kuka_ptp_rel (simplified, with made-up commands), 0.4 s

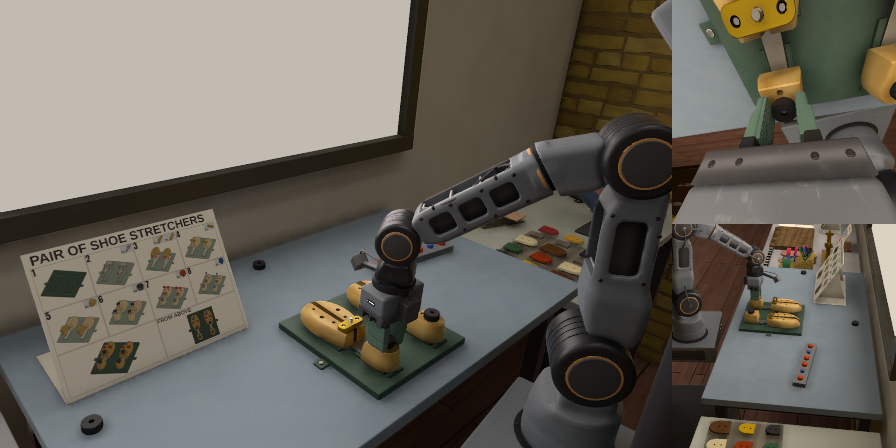R joints -25 -5 131 -1 52 34, 343 125 75, 4 0 -100, -16 -99 0, 28. Torso joints 327. Base. Camera -50 773 600, 57 -72 -40, -77 -64 5

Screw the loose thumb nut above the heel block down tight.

PTP_REL {A1 0.30, A2 0.03, A3 -0.02, A4 0.26, A5 0.16, A6 46.65}
GRIP(18.1)
